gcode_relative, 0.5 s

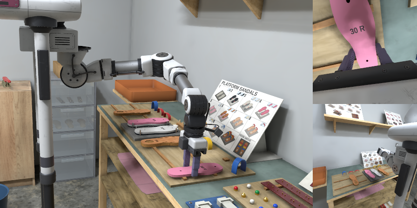R 560 -447 30, 0 0 -100, -4 -100 0, 55. Base. Camera 50 -1341 508, 37 90 -25, 93 -37 6

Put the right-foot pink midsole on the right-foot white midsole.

G91 G1 X0.4 Y19.5 Z26.8 A0.0 B0.0 C0.0 S50.8
